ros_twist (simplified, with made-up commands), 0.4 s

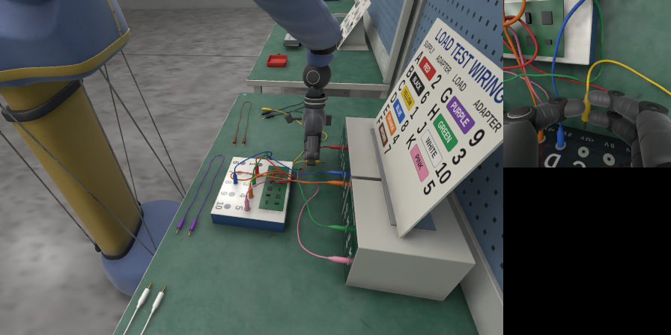R 784 -219 850, -1 -24 -97, 17 96 -24, 3, tips 0 -14 159, 15 10 160, -15 12 161. Base. Camera 640 -906 1416, -5 76 -65, 100 2 -5

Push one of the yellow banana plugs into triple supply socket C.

twist: {linear: {x: 0.019, y: 0.000, z: 0.001}, angular: {x: 0.00, y: 0.00, z: 0.00}}
gripper: {position: 0.000}
thumb: {thumb_x: 0.000, thumb_y: 0.000, thumb_z: 0.000}
index: {index_x: 0.000, index_y: 0.000, index_z: 0.000}
middle: {middle_x: 0.000, middle_y: 0.000, middle_z: 0.000}
cmd_vel: {linear: {x: 0.000, y: 0.000}, angular: {z: 0.000}}
